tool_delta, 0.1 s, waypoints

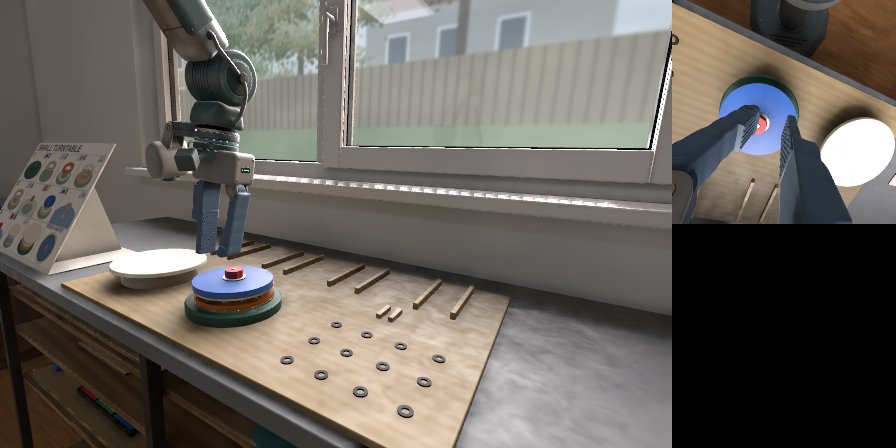R -194 142 526, -10 99 -3, -88 -8 46, 31. Camera 251, 1 19 98, 100 -3 0

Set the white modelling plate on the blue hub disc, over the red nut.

R545523503521529428500
